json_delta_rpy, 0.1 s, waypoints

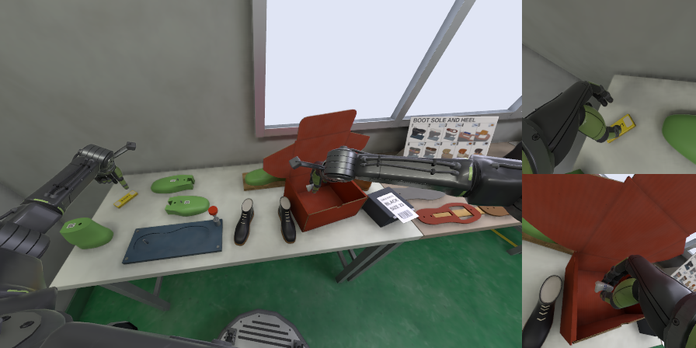R 528 -117 150, 0 0 -100, 100 -6 0, 7, tips 15 32 125, 24 54 126, 6 54 125, -10 40 64, -21 40 58. L 505 653 75, 0 -1 -100, -42 -91 0, 50, tips 15 -15 124, 23 -79 125, 6 -79 125, -10 -40 66, -22 -39 60. Base. Camera 104 14 609, 70 10 -70, 14 -99 0

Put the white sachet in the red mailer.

{"right": {"position": {"x": 7.3, "y": 1.1, "z": -52.2}, "grip": 0.03, "thumb": {"thumb_x": 0.5, "thumb_y": 2.5, "thumb_z": -0.6}, "index": {"index_x": -1.1, "index_y": -1.5, "index_z": -0.4}, "middle": {"middle_x": -0.1, "middle_y": -0.9, "middle_z": -1.0}, "ring": {"ring_x": -0.1, "ring_y": 0.7, "ring_z": -1.4}, "little": {"little_x": 0.0, "little_y": -1.0, "little_z": 1.0}}, "left": {"position": {"x": 0.3, "y": -0.4, "z": 0.1}, "rotation": {"roll": -0.2, "pitch": -0.1, "yaw": -0.4}, "thumb": {"thumb_x": 0.1, "thumb_y": 0.2, "thumb_z": 0.0}, "index": {"index_x": 0.0, "index_y": -0.1, "index_z": 0.0}, "middle": {"middle_x": 0.7, "middle_y": -0.3, "middle_z": -0.1}, "ring": {"ring_x": 0.0, "ring_y": -0.1, "ring_z": 0.6}, "little": {"little_x": 0.1, "little_y": 0.0, "little_z": 0.1}}, "base": {"forward": 0.1, "left": 0.4, "turn_left": 0.0}}
